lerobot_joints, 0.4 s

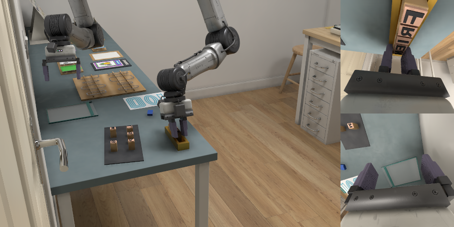R joints -18 -8 -8 134 -6 -99 162, 313 -158 191, 30 8 -95, 33 -94 2, 94. L joints -2 24 -28 100 3 -76 59, 400 252 44, 31 16 -94, -45 89 0, 21. Torso joints 543. Base. Camera 1545 415 650, -89 -15 -42, -15 99 -2
{"right_j1.pos": -18.0, "right_j2.pos": -7.7, "right_j3.pos": -7.8, "right_j4.pos": 133.7, "right_j5.pos": -6.1, "right_j6.pos": -98.5, "right_j7.pos": 162.0, "right_grip.pos": 100, "left_j1.pos": -1.5, "left_j2.pos": 23.7, "left_j3.pos": -27.5, "left_j4.pos": 99.7, "left_j5.pos": 2.8, "left_j6.pos": -76.3, "left_j7.pos": 58.5, "left_grip.pos": 23, "t1.pos": 543.1, "forward.pos": 0.0, "left.pos": 0.0, "turn_left.pos": 0.0}

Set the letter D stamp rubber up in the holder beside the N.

{"right_j1.pos": -18.0, "right_j2.pos": -7.7, "right_j3.pos": -7.8, "right_j4.pos": 133.7, "right_j5.pos": -6.1, "right_j6.pos": -98.5, "right_j7.pos": 162.0, "right_grip.pos": 100, "left_j1.pos": -1.5, "left_j2.pos": 23.7, "left_j3.pos": -27.5, "left_j4.pos": 99.7, "left_j5.pos": 3.0, "left_j6.pos": -76.3, "left_j7.pos": 58.5, "left_grip.pos": 34, "t1.pos": 543.1, "forward.pos": 0.0, "left.pos": 0.0, "turn_left.pos": 0.0}
